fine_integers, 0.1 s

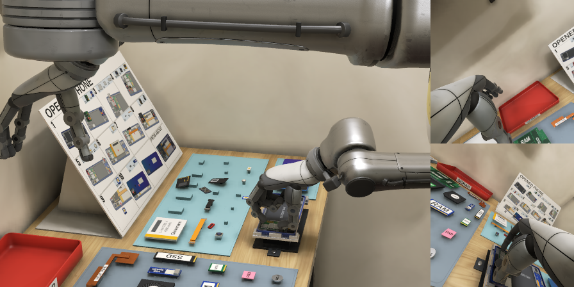R 381 -315 50, 18 -3 -98, 97 -17 18, 11, tips 16 31 124, 18 69 124, 6 47 80, -11 43 72. L 674 -26 309, 0 0 -100, -100 0 0, 104, tips 9 10 133, 25 -112 135, 6 -113 135, -11 -113 131. Base. Camera 195 876 736, 22 -89 -39, -97 -23 -2
38060,-31492,4990,22929,19351,1803,1081,1627,3092,12404,1791,6917,12393,639,4670,8031,-1065,4343,7160,67401,-2598,30893,22222,-22194,-56,10370,877,991,13309,2492,-11246,13485,649,-11256,13531,-1139,-11318,13131,0,0,0

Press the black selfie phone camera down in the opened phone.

37952,-31473,6703,22899,19327,1836,1023,1627,3192,12304,1762,6924,12386,625,4671,8042,-1063,4343,7170,67295,-2587,30980,22222,-22199,-57,10370,877,991,13309,2492,-11246,13485,649,-11256,13531,-1139,-11318,13131,2,2,-2
